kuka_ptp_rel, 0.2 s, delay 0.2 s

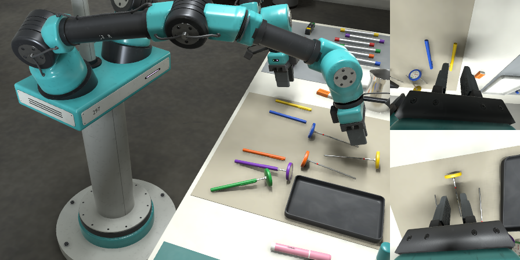R joints -19 76 40 -27 48 -163, 896 20 82, 40 10 -91, 24 -97 0, 24. L joints -7 38 120 -70 24 75, 625 181 80, 26 2 -96, -8 100 0, 28. Camera 1031 -945 750, -44 67 -59, 84 55 1

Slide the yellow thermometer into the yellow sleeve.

R: PTP_REL {A1 0.75, A2 0.06, A3 4.63, A4 -2.98, A5 -5.19, A6 3.09}
L: PTP_REL {A1 0.77, A2 3.86, A3 -3.63, A4 0.40, A5 0.27, A6 0.01}
